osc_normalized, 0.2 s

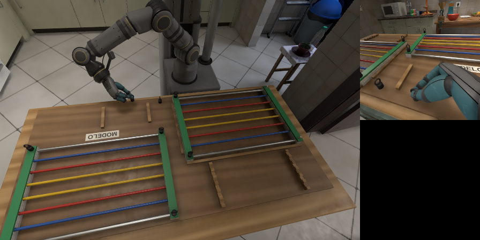R 306 -290 54, -6 73 -68, 99 -4 -13, 0, tips 12 34 105, 14 42 105, 5 37 59. Base. Camera 831 -222 612, -55 16 -82, 19 98 6

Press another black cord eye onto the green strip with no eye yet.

[0.041, 0.094, 0.214, 0.000, 0.000, 0.000, 1.00, 0.000, 0.000, 0.000, 0.000, 0.000, 0.000, 0.000, 0.000, 0.000, 0.000, 0.000, 0.000]
